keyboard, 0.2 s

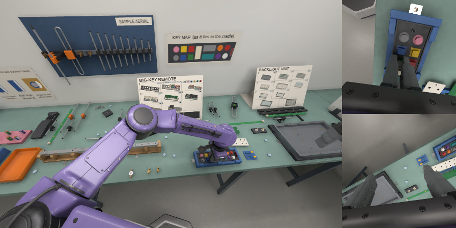R 537 356 206, 0 100 0, -97 0 24, 94. L 215 629 294, 0 100 0, -9 0 100, 11. Base. Head 14 46. Camera 1521, 0 72 70, 100 0 0

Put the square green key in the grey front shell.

L> x3
